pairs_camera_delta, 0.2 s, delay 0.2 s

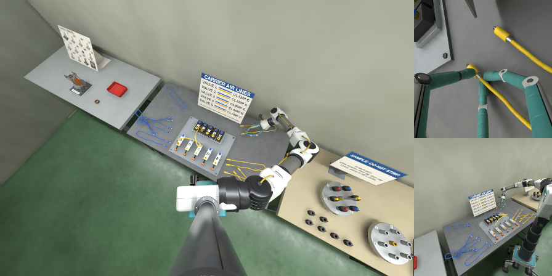R 347 -45 1219, -66 37 65, 73 14 67, 11, tips 0 -20 201, 7 3 200, -7 4 200. Base. Head -2 69. Camera 1142, -1 -36 -93

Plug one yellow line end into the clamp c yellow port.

position x=+0 y=+0 z=+0 grip=-11 thumb thumb_x=+0 thumb_y=+10 thumb_z=-2 index index_x=-4 index_y=-2 index_z=-1 middle middle_x=+4 middle_y=-2 middle_z=-1 | base forward=+0 left=+0 turn_left=+0.0
